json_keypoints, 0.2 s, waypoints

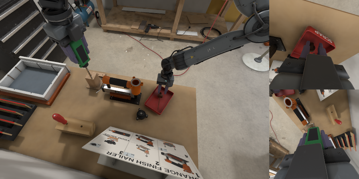R 431 -128 1238, 0 0 -100, 94 -34 0, 46. L 267 212 838, 26 1 -97, -3 100 0, 30. Base. Camera 717 141 1544, -51 -13 -85, -22 98 -2
{"right": {"points": [431.6, -128.6, 1357.9, 400.4, -116.9, 1238.0, 462.5, -139.5, 1237.8]}, "left": {"points": [235.5, 210.9, 954.4, 265.9, 236.9, 838.5, 267.4, 186.6, 838.5]}, "base": [0.0, 0.0, 0.000]}

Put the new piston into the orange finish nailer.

{"right": {"points": [431.9, -128.3, 1358.9, 405.2, -118.4, 1238.9, 458.2, -137.6, 1238.8]}, "left": {"points": [229.3, 194.2, 991.0, 261.5, 219.7, 875.5, 262.1, 169.4, 875.5]}, "base": [-0.1, -0.1, 0.000]}
